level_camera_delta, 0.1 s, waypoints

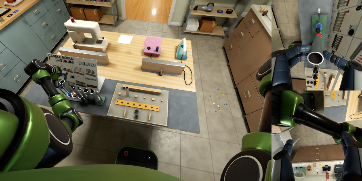R 373 182 66, 0 100 0, 18 0 98, 126, tips 0 -75 146, 12 74 147, -12 74 147. L -524 704 481, 0 100 -6, 22 6 97, 25, tips 0 21 129, 12 -21 131, -12 -21 131. Base. Head 10 59. Camera 1769, 0 86 52, 100 0 0

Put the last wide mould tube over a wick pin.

R500500500 L500565499499500501486t500492497i500508497m500509496 B500500500 E497499
